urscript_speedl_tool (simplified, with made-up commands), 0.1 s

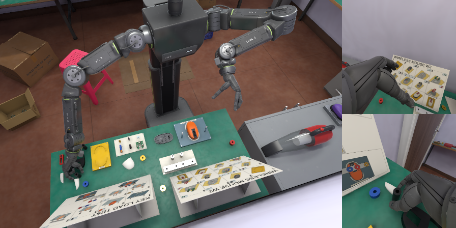R -471 999 222, 31 87 -39, -79 0 -62, 24, tips 13 14 105, 13 65 105, 5 37 63, -8 34 55, -18 32 50. L 223 657 436, -42 66 -62, -81 5 59, 81, tips 13 10 103, 18 -89 104, 3 -89 105, -11 -90 102, -24 -88 86. Base. Camera 1028, 0 87 50, 100 0 0

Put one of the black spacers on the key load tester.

right: speedl(in_tool([0.000, 0.000, 0.000, 0.00, 0.00, 0.00]), a=5)
right: rq_move(177)
right: set_thumb([0.000, 0.000, 0.000])
right: set_index([0.000, 0.000, 0.000])
right: set_middle([0.000, 0.000, 0.000])
right: set_ring([0.000, 0.000, 0.000])
right: set_little([0.000, 0.000, 0.000])
left: speedl(in_tool([0.000, 0.000, 0.000, 0.00, 0.00, 0.00]), a=5)
left: rq_move(0)
left: set_thumb([0.000, 0.000, 0.000])
left: set_index([0.000, 0.000, 0.000])
left: set_middle([0.000, 0.000, 0.000])
left: set_ring([0.000, 0.000, 0.000])
left: set_little([0.000, 0.000, 0.000])
set_base([0.000, 0.000, 0.00])
